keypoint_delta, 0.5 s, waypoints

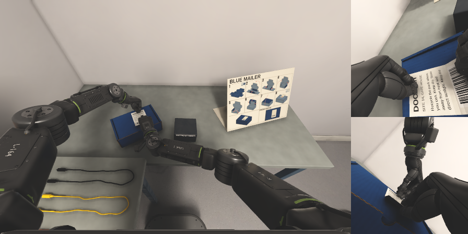R -177 567 436, -31 72 62, -30 -70 65, 1, tips 13 30 105, 18 42 105, 3 45 106, -11 43 102, -23 41 92. L -214 574 522, 2 99 -11, -65 -6 -76, 0, tips 12 -36 105, 18 -42 105, 4 -40 104, -10 -42 102, -23 -44 92. Base. Head 0 50. Camera 666, 0 77 64, 100 0 0

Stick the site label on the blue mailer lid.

R514498475505513489494487513t499491500i500510500m500508500r500509500l499512500 L499506499498500499498501499t501489496i499504498m500500500r500500500l500500500 B500500500
